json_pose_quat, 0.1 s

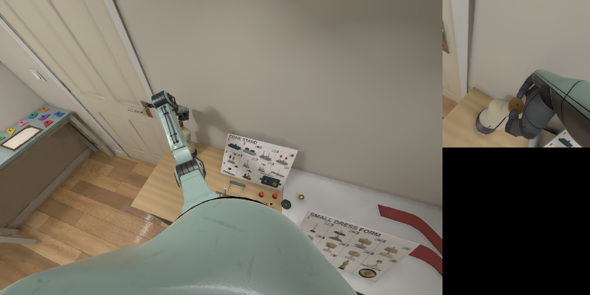R 686 387 325, -10 6 -99, 98 -15 -11, 18, tips 23 30 129, 23 81 130, 8 54 76, -14 52 68. Base. Head 12 54. Camera 101 15 983, 57 12 -81, 20 -98 0
{"arm": {"position": [0.686, 0.387, 0.325], "rotation": [0.055, -0.759, -0.648, 0.021], "gripper": 0.018, "thumb": [0.023, 0.030, 0.129], "index": [0.023, 0.081, 0.130], "middle": [0.008, 0.054, 0.076], "ring": [-0.014, 0.052, 0.068]}, "base": [0.000, 0.000, 0.000], "head": [0.201, 0.948]}

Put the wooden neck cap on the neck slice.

{"arm": {"gripper": 0.003, "thumb": [0.024, 0.036, 0.126], "index": [0.024, 0.076, 0.128], "middle": [0.008, 0.053, 0.077]}, "head": [0.202, 0.948]}
